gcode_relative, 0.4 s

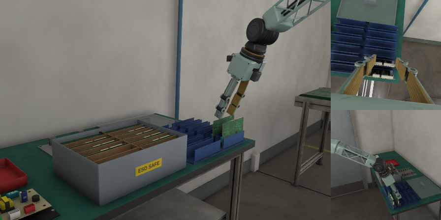R 1098 -246 873, 37 0 -93, 0 -100 0, 75. Base. Camera 464 761 1160, 68 -70 -24, -71 -70 2

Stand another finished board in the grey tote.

G91 G1 X-0.2 Y-0.1 Z24.8 A0.0 B0.0 C0.0 S66.3
